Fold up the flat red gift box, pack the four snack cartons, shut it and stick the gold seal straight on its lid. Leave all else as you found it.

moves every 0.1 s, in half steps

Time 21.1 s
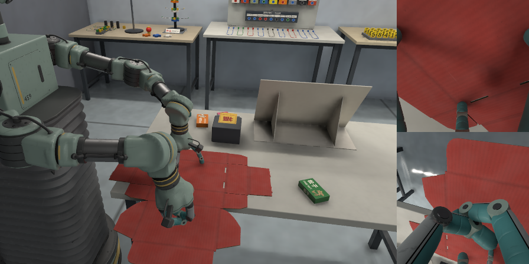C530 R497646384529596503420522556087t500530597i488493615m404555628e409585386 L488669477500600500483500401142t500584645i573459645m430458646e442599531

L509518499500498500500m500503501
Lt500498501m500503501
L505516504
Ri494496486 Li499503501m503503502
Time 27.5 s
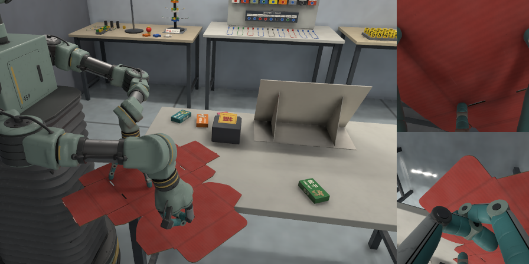C530 R496647384528596503420522556088t500530596i487493613m404555628e409585386 L447669466500600500572500431142t500584646i575460645m428457646e441609536

R500506506 L473522523500448500500t500495502i487499504m502510502e498518516
R501526513t500498505 L474522526500448500500t500495502i486499504m503510503e498518521
R502546520 L475522529500446500500t500494502i486499504m504510503e497520523
R503558525t500498506 L475522529499446502500i486499504m505510503e496522524
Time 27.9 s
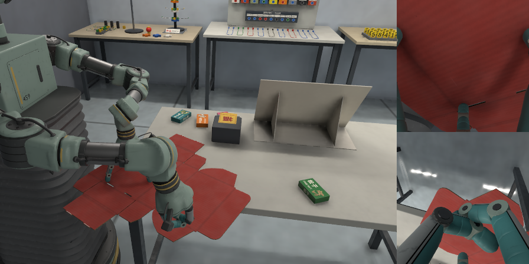C530 R497650385528596503420522556088t500530595i487494613m404555628e410588387 L444669468501600500586499448142t500583646i574459646m426458645e441609539

R504564528 L478522528499446502500t500494502i486499504m506510504
R504564528t500498507 L480522526499446502500i485499504m507509504e494524524
R502556527t500498507 L483522525499452502500m508508504e496518520
R501534518i495496486 L488522519499464502500m509508504
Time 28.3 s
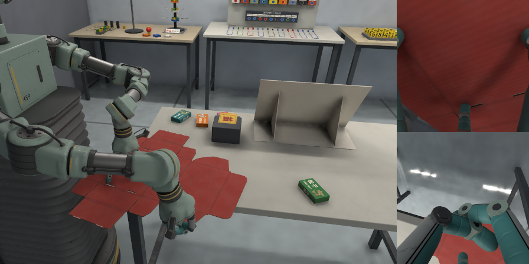C530 R498662389528596503420522556088t500530596i487493613m404555628e411594390 L440669471501600500597499475142t500581647i572460646m425461645e441609542

R499516508498500499500 Li486498504m510507504
Rt500498505 Lm511507504
Lm511507504
Rt500497506 Lt500496501i486497503m511506504
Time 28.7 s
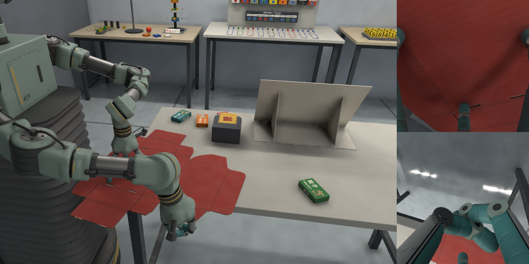C530 R498664390528596502420522556088t500530595i487493613m404555628e411595391 L440669472501600501598499481142t500581647i571460647m426460646e442609542

Rt500498507 Lm512506505
hold
Rt500498507 Li486497503m513506505
R499496502 Lm513506505
Lt500497501
Rt500497506 Lm514506505
R498498504 Lm514505505
Lt500497502i486497503m515505505
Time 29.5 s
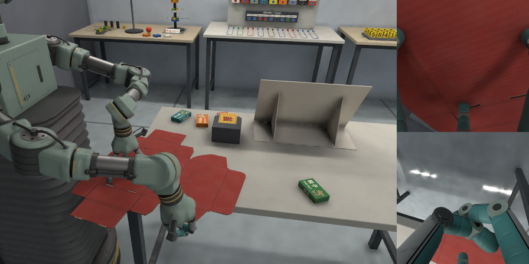C530 R498664390528596502420522556088t500530595i487494613m404555628e412595391 L440669472500600500598500482142t500581646i571459647m427460646e442609542

Rt500498507
Lm515505505
Rt500498507 L495524511499490502500m515505505
Rt500498507 L495524513499484502500t500498501
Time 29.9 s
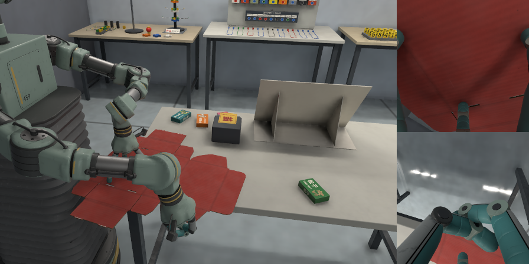C530 R498664390528596502420522556088t500530595i487493613m404555628e412595391 L440669472501600500598499483142t500581647i571458646m429459646e442609542

L494524515500478500500m515505505
Rt500497506 L494524515500474500500
Rt500497506 L494524515500474500500t500497501i487499504
L494524515500474500500m513509505
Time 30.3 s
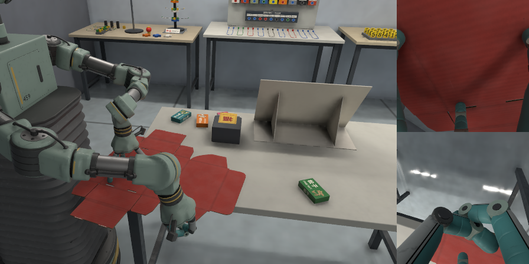C530 R498664390528596502420522556088t500530594i487493613m404555628e412595391 L440669473500600500600500493142t500583647i569459647m430455646e441610543

Rt500498507 L495524513500474500500i488499503m513510505
L496522514500474500500t500496501i489499503e495516511
Rt500498507 L497516512500478500500e498508510
Rt500498507 L498510510i491498502m512512505e501498507
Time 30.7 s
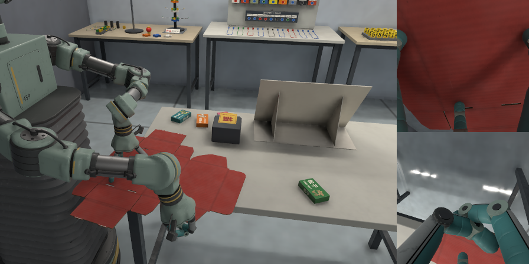C530 R498664390528596502420522556088t500530594i487493613m404555628e412595391 L440669474500600500600500502142t500583646i568459648m432454646e441610544

Rt500498506 L497508507t500495501m511512505e500500504
Li494499502m510512505
Rt500497506 Li495500501m509512504
Rt500498507 L498510506501494498500t500496502i496500501m507512504
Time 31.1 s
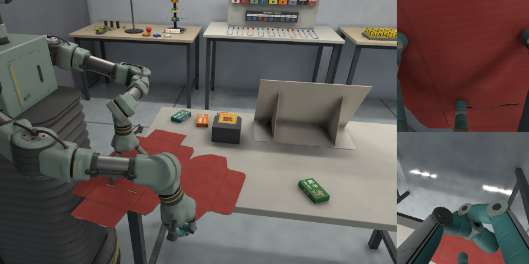C530 R498664390528596502420522556088t500530595i487493612m404555628e412595391 L439669474499600499600501504142t500581646i565457648m434457648e442609545

L498510506i498500500m506512503
Rt500498508 Li499500500m504512503
R487500495500504500500 L498506506t500498501i500501500m503512502
R459504479500512500500t500497506 L498494504503498499500i501501500
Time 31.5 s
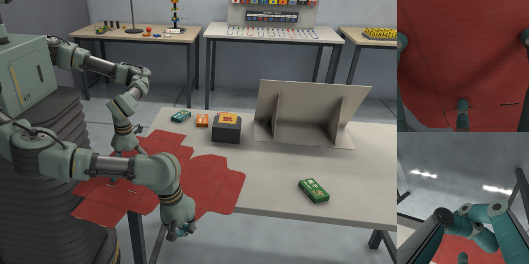C530 R497665390528596502421522557088t500531595i487493613m404555628e411595390 L439669474499600499600501505141t500581647i566458648m433463648e442609545

R432508461500520500500 L499484502503504499500i502501500m502509502
R413510449500526500500t500497506 L499478497501518498500i503501500m502505502
R413518453500526500500t500498507 L499476493500536500500t500501500i504501499m499502500
R431532467500522500500t500498508 L500484489500556500500t500502499m496492498
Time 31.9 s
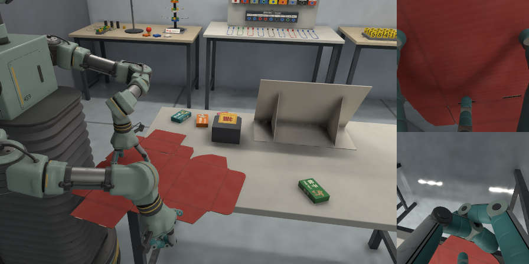C530 R484667382528596498430522568088t500530595i487493612m404555628e400595377 L439666473499600500600500492140t500580648i569459647m434469650e443606544

R455550483500514500500 L502496490501560498500t500503499i502500499m495490497
R479562498500508500500 L503510493501548498500
R492566508t500497506 L502520496500530500500
R504560521 L501524498500514500500
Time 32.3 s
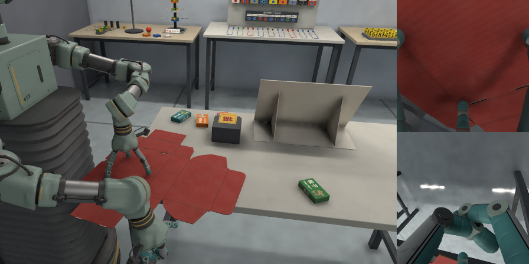C530 R481678381528596497433522571088t500530594i487493613m404555628e396600375 L440668472500600500594500466142t500582647i571459647m430460647e443603542

R508550532 L497524501m499499499
R512542540t500498507 L497522501
R512534544t500498508 L497524503t500499500
R514528545
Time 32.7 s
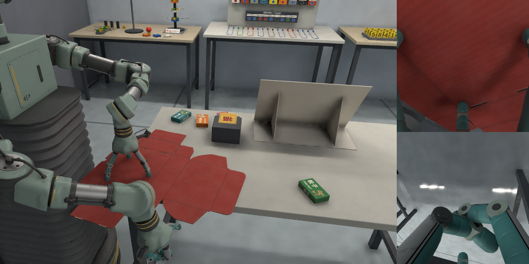C530 R483685387528596496433522571088t500530595i487493612m404555628e399605379 L440669471500600500594500465142t500583646i572458646m429459646e443605542

R516520546 Li499502501
R516514546t500497506
R514502540
R508484527
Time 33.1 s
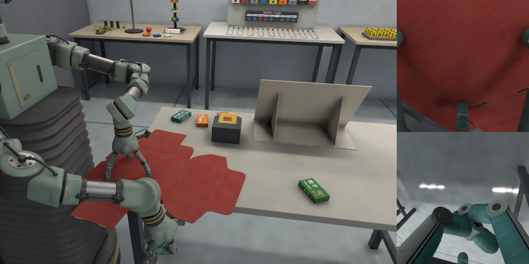C530 R485688394528596496433522571088t500530594i487493612m404555628e403607384 L440669471500600500594500465142t500583646i572458646m429458646e443605541

R505464515t500498507m497502497 Li499503501
R501452507t500498508m496502496 Lt500498501
R500450506m495503495 Lm499501500
R500448504t500498508m496502496 Li498503501
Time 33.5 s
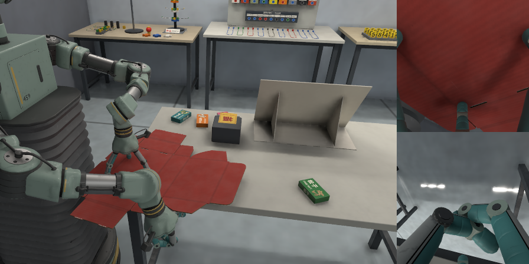C530 R486681395528596496433523571091t500530594i487493613m400558624e403604383 L440669471500600500594500465142t500583646i572458646m429458646e443605541

R500448504t500498506 Li498504502m499502501
R501446503m501498502
R500446504t500497507m502498503 Lm499502501
R500444504t500498508 Li497504502
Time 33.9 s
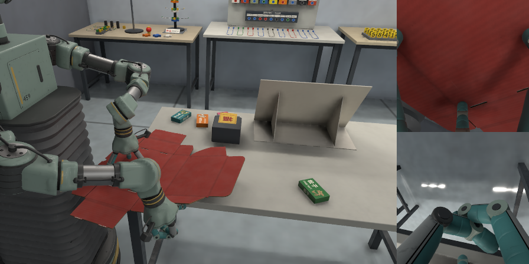C530 R486674395529596496433523571091t500530594i486493612m401557626e403599381 L440669471500600500594500465142t500583646i572458646m429458647e443605541

R498444504
R499444502t500497506 Lt500497502i497505502
R502450505t500497506 Lm499502500
R509466510502496501500t500497507 L496524505500496500500
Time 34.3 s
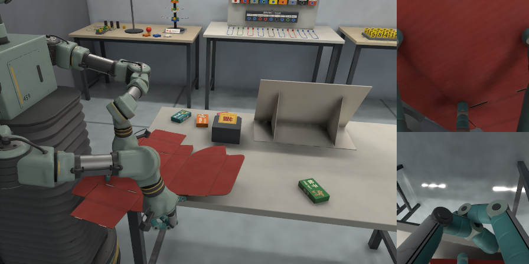C530 R486664395528596496433523571089t500530594i486493612m403556628e403594380 L440669471500600500594500465142t500583647i572458646m429459647e443605542

R517482516502492501500t500498508m499501498 L496524505500494500500m499502500
R528492522502488501500 L497524507502488501500t500497501i496505502
R537496531500486500500t500497506 L499524508502486501500
R541496537500486500500t500497506m493503493 L498524510502482501500m498504500
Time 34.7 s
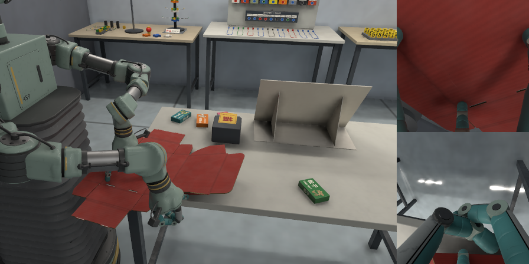C530 R490663398528596498429522567086t500531594i487493612m407554632e406593383 L440669471500600499595500469142t500583647i573460646m429458647e443605542

R542498539500484500500t500497507m493502493 L498524510502480501500t500496501i494504503
R541496541500484500500t500498508 L498524510502480501500
R540496540501484498500m493501493 L498522510500482500500i493503503m498504500
R535496536501486498500t500498508 L498522510500482500500
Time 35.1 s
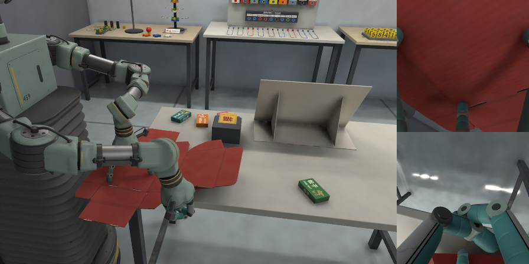C530 R498663404528596501423522559086t500531595i486493612m407554632e412594391 L441669472500600500598500479142t500583646i573460646m429458646e442606542

R530498532501488498500 L498522510500484500500t500495502
R522498524500492500500 Li493503503
R514496519502494501500m493503493 L497522507500490500500i492503503
R506496511m494504493 Lt500494502m499504500
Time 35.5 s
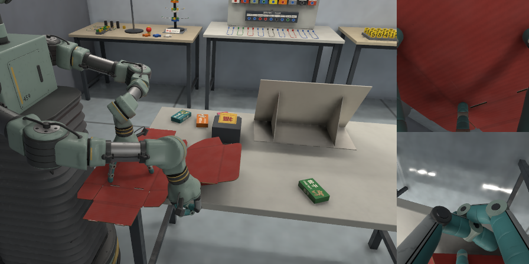C530 R502663408528596502420522555087t500531597i486492611m406553631e416595397 L441669473500600500599500484142t500583646i572459646m428458646e442606543

Ri495497487m494505493
Rm498504496
Rm500503498 L496522505i491504503m500505501
Rm498504496 Lt500494502
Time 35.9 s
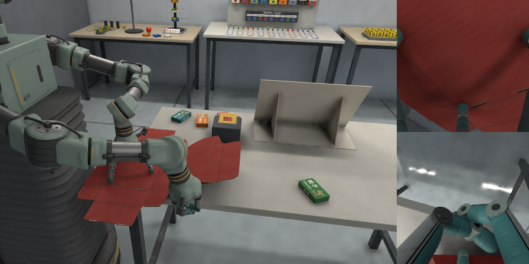C530 R502663408528596503419522555087t500531595i486493612m407555632e416595398 L441669473500600500599500484142t500583646i572459646m428458646e442606543

Rm495505493 Li491504504m501505502
Rt500497506i495496487m493504493
Rt500497506m493502493 Li490504504m502505502
R489496506510498498500m493500494 L496524505500496504500t500493503
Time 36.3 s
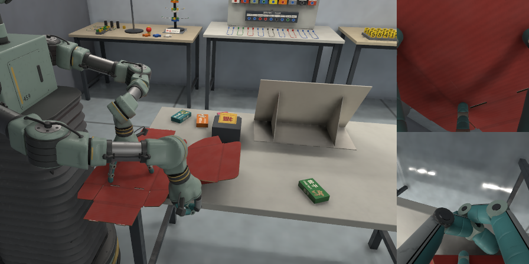C530 R502663408528596503419522555088t500531594i486493612m406556630e416595398 L441669473500600500599500484142t500583646i572459646m428458646e442606543

R478494510521494496500m496497498 L496524505501496509500i490504504
R470492514529490497500m499495500 Lm502505502
R467492517532488500500m500498500 L498524504501496509500m502505502
R466492520532486502500t500498508m502502499 Li490503504m502504502
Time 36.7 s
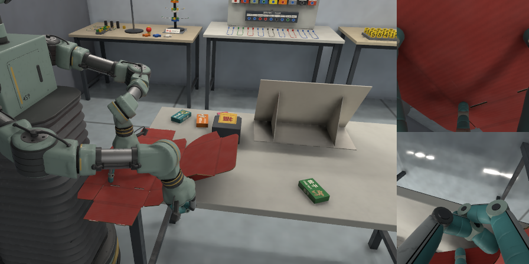C530 R497662411529594519417514554084t500530594i486493612m408548633e412596392 L441669473499600500599501484142t500583646i572460647m428460647e442606543

R465490522532486502500m500508496 Lt500491503
R465490527525484502500t500498508m497514492 Lm503504501
R464490528516482502500m497515492
R465488533507478503500m496514492 Li489503503
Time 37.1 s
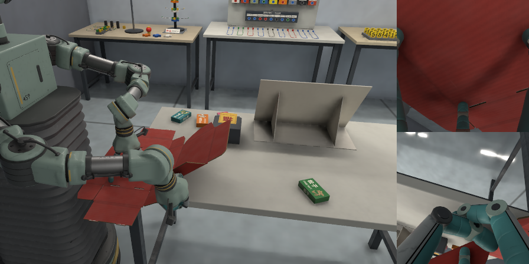C530 R492661414525591534413506548084t500531596i486492612m413556634e408598387 L441669473500600500599500485142t500582646i572459647m429459646e442606543

R465486537504476502500m494509492
R469488539499474502500m490504492
R470490540495474502500m486499491 Lt500491503
R473494545490472502500i496498487m483495490 L496524505
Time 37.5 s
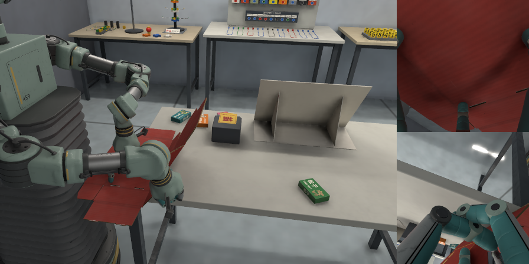C530 R486659420519591537407505536086t500531596i486492611m409554633e406597385 L441669473500600500599500485142t500582646i572459646m428459646e442606543

R475494544486472503500m483495489
R473496539483472504500m486497489 Li489504504m503504502
R472496536482474508500m493503492
R468496534481474509500m502509498 Li489504504
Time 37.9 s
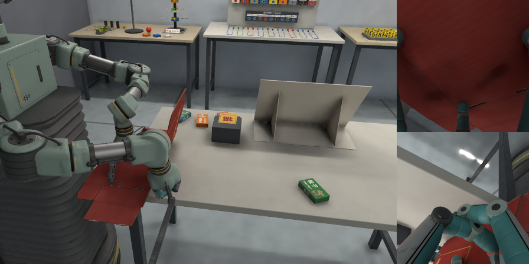C530 R482659426511594531402505521092t500531595i486493611m395548624e408595386 L441669473500600500599500485142t500582646i571459646m428459646e442606543

R466498534480474511500m508510502 Lm504504502
R475498524484480508500t500497507m511508505 Li488504504
Rm510509503
R504502495499502497500t500497508m511509503 Lt500491504m504504503
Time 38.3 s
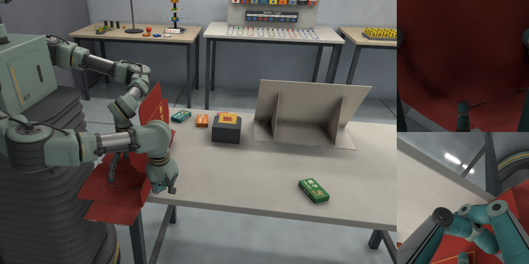C530 R478658430504597524401501511088t500531594i486493611m406557628e411591389 L441669473500600500599500485142t500582646i571459646m428459646e442606543

R521506481508514492500m508509501
R534510471512520488500m502505499
R540514467512522488500t500497507m494499497
R539518469507522488500m488492495 Li488504505m505503502
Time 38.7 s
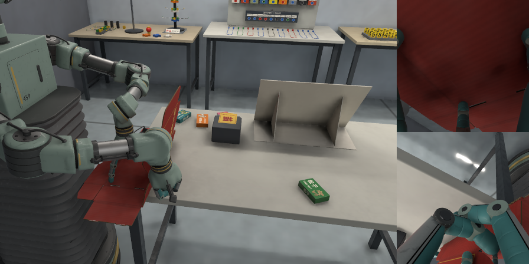C530 R484660426512595529403506522089t500531593i486493612m407561629e410594388 L441669473500600500599500485142t500582647i571459646m429459647e442606543

R539518469502522490500m487493493 L496524505502498510500t500491503
R538520470497520492500t500497508m489492494 L492504514501504507500
R538520472494520493500m493494496 L487476525500512504500m504503501
R527516481t500498509m499497501 L488456545499514502500t500491502
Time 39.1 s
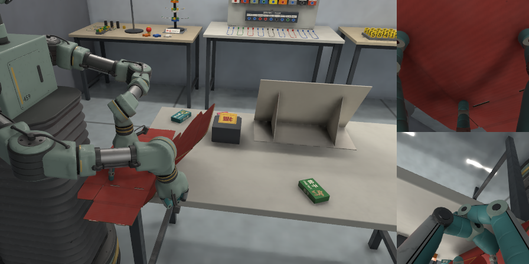C530 R490664421519595526406510532092t500531594i486493611m396551624e411597390 L441668474499600500598501482142t500579648i566460649m430461648e443605544

R513506490497508497500m507503504 L492440562498514499500i494503502
Rt500497507m511508505 L501450587499508497500t500504498i506499498m498498499
Rm510509504 L510470606t500508497i510497496m496497498
Rt500497508m509510502 L519490621500498500500t500508498i510497496
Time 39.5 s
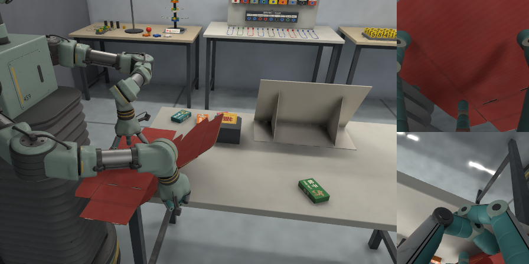C530 R492665419521595524407512535088t500531593i486493611m406558629e411597390 L441660489501600500597499476142t500579647i567461649m431461647e444599557

Rm505508499 L523500627502496501500m498498499e480500622
Rt500498509m499501498 L525502627
Rt500497507m493495497 L523502627502496501500
R497496503m489492496 L523500627500496500500
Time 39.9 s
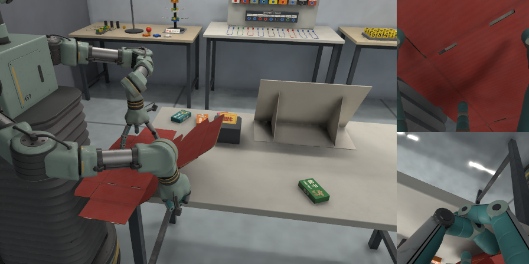C530 R492665420521595524407512535088t500531594i486493612m408560629e411598390 L445661507500600500598500478142t500582647i571459647m429459646e440599577

Rm489492495 L523500627500494500500
Rt500497508m489492494 L523500627500494500500
Rm492496495 L526500626
Rt500497509m496503495 L524500625500496500500
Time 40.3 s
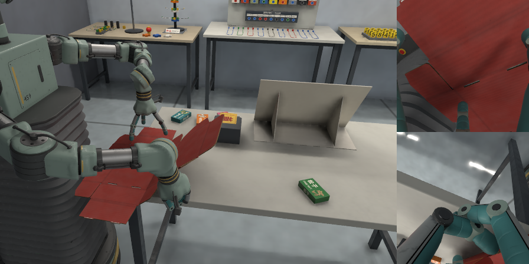C530 R492665420521595524407512535091t500531593i486493611m397549625e411597390 L450661529500600500598500481142t500582647i571459647m429459646e432597597

Rm502511497 L523500622500496500500
Rt500497507m507510501 L515498593
Rt500497507m509509503 L508498553
Rt500497508m510507504
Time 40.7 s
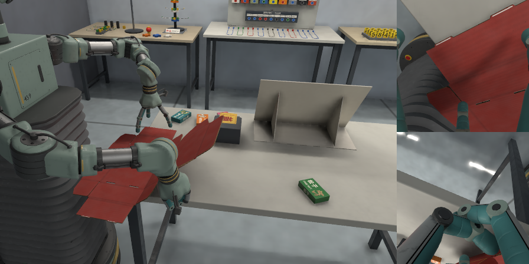C530 R492665420521595524407512535090t500531593i486493611m404560626e411597390 L453661546500600499598500483142t500582647i571459647m429459646e423594609

Rt500498509m503500502
Rm498496501
Rt500497508m496494500
Rm497496499
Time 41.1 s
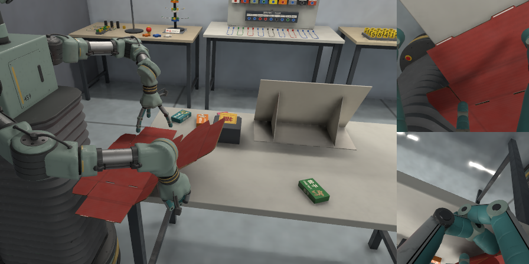C530 R492665420521595524407512535090t500531594i486493611m404558627e411598390 L453662546500600500598500483142t500582647i571459647m429459646e423594609

Rt500497508
R496496498t500497509m499499499 L499498497
Rm497499498 L500498496
Rt500497507m494501495
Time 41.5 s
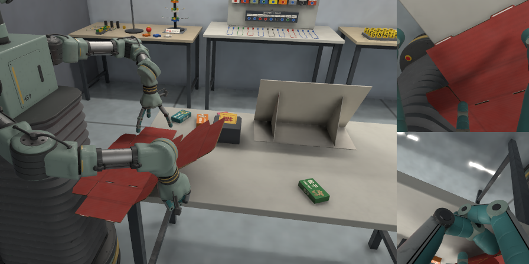C530 R492665420521595524407512535088t500531593i486493612m405555629e411597390 L453662545500600500598500483142t500582647i571459647m429459646e423594609

hold
Rt500497508m495503495
Rm497504496
Rt500497509m500504498
